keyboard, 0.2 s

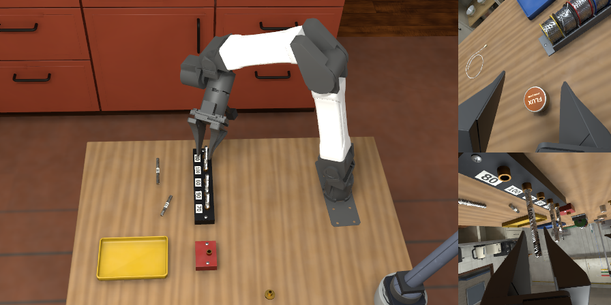R -17 1046 884, -25 62 -75, 94 -1 -33, 24. L 151 1019 221, -82 57 1, 42 59 70, 75. Camera 1129, 3 76 65, 100 -4 0

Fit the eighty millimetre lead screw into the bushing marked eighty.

R> a7 r32 w5 i1 j2
